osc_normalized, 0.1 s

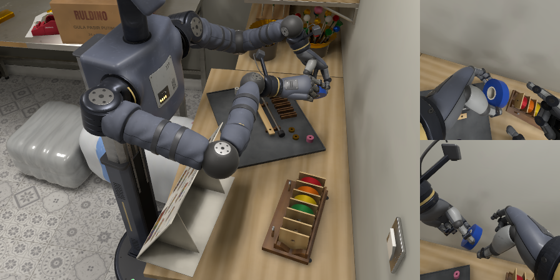R 503 245 353, 28 63 -72, 89 12 45, 61, tips 15 -5 124, 15 98 125, 6 43 74, -10 41 66, -22 39 60. L 508 314 312, 19 -64 -74, -66 -65 39, 70, tips 15 -1 125, 24 -87 125, 7 -86 126, -10 -43 56, -22 -41 51. Base. Camera 698 -834 1170, -33 64 -69, 90 43 -4

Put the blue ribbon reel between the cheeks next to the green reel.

[0.001, 0.005, 0.008, 0.000, 0.000, 0.000, -0.27, 0.000, 0.000, 0.000, 0.000, 0.000, 0.000, 0.000, 0.000, 0.000, 0.000, 0.000, 0.000, 0.000, 0.000, 0.000, 0.006, -0.011, 0.005, -0.007, -0.001, -0.003, -0.16, 0.000, 0.000, 0.000, 0.000, 0.000, 0.000, 0.000, 0.000, 0.000, 0.000, 0.000, 0.000, 0.000, 0.000, 0.000, 0.000, 0.000, 0.000]
